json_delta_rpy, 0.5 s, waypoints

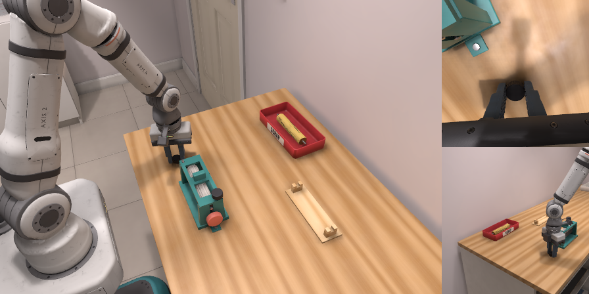R 404 173 17, 0 0 -100, -93 38 0, 26. Base. Camera 258 -594 750, 26 69 -68, 91 -41 -7

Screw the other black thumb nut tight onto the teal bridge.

{"arm": {"position": {"x": -0.1, "y": -9.4, "z": 90.7}, "rotation": {"roll": 0.0, "pitch": -0.1, "yaw": 42.4}, "grip": 0.01}, "base": {"forward": 0.1, "left": 0.0, "turn_left": 0.0}}
